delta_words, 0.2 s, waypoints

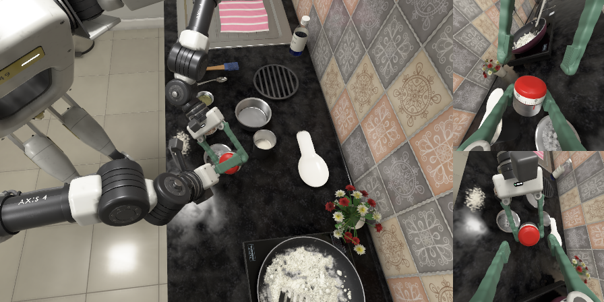R 0 674 291, 42 72 56, 77 -61 21, 87. L 36 733 337, 58 51 -63, -77 61 -21, 58. Camera 1761, 2 89 45, 100 -2 0

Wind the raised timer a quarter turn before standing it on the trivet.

R right 11 down 17 away 16 tipaway 0 L up 1 tipaway 0 close 9
